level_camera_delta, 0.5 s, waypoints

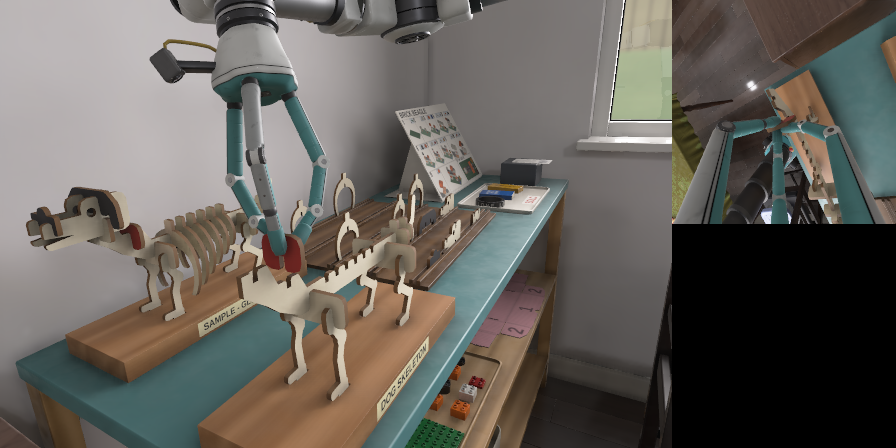R -60 139 409, 11 94 -32, 3 32 95, 7, tips 0 -12 200, -3 2 196, -13 -5 198. Base. Camera 342, -1 29 96, 100 5 0

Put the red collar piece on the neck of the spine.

R500508500501501500498t500516495i501491499m506492496 B500500500
